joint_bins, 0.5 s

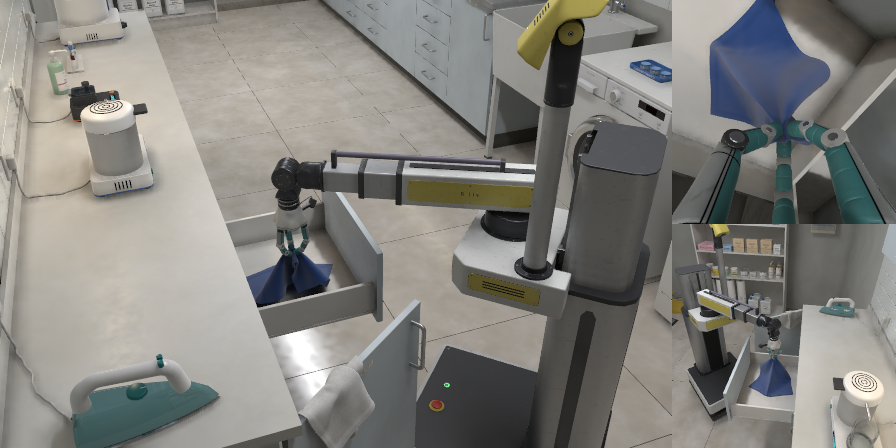R joints -16 77 77 0 -90 -118, 621 167 814, 0 0 -100, -70 72 0, 7, tips 0 -10 147, 11 6 146, -11 6 147. Torso joints 580. Camera -251 1560 1963, 39 -74 -55, -90 -44 -3

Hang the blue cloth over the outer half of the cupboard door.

128 128 128 128 128 128 0 128 128 128 128 128 128 128 128 128 148
